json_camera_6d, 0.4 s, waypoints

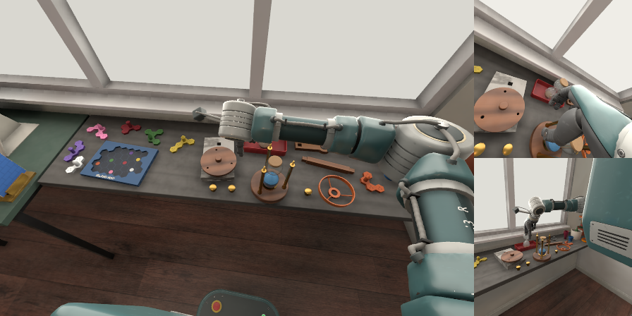R 24 -39 630, 0 60 80, 36 -75 56, 46, tips 15 16 125, 24 78 126, 7 78 126, -10 40 66, -21 39 60. Base. Camera 664, 0 -60 -80
{"arm": {"position": [0.024, -0.039, 0.630], "rotation": [-0.932, -0.292, 0.216, 0.363, -0.747, 0.557], "gripper": 0.046, "thumb": [0.015, 0.016, 0.125], "index": [0.024, 0.078, 0.126], "middle": [0.007, 0.078, 0.126], "ring": [-0.010, 0.040, 0.066], "little": [-0.021, 0.039, 0.060]}, "base": [0.000, 0.000, 0.000]}

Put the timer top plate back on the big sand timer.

{"arm": {"position": [-0.070, -0.020, 0.728], "rotation": [-0.934, -0.288, 0.210, 0.356, -0.749, 0.558], "gripper": 0.046, "thumb": [0.015, 0.015, 0.125], "index": [0.024, 0.078, 0.126], "middle": [0.007, 0.077, 0.126], "ring": [-0.010, 0.040, 0.066], "little": [-0.021, 0.039, 0.059]}, "base": [0.000, 0.000, 0.000]}
